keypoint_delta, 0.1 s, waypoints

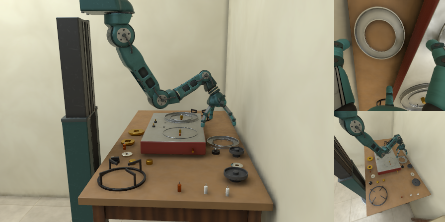R 249 425 1430, -1 100 0, -92 -1 39, 148, tips 0 -95 145, 79 46 147, -79 46 147. Base. Camera 527, 0 24 97, 100 1 0

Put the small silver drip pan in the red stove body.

R525521472499498495503501503t500497500i505503497m495503497 B500500500
